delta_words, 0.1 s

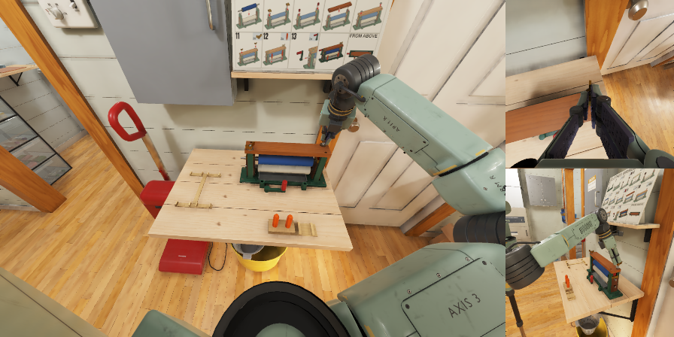R 258 329 510, 15 89 42, 94 0 -33, 3. Base. Head 21 43. Camera 539, 0 69 73, 100 0 0

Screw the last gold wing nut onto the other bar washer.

R down 6 close 3 B500500500 E499499
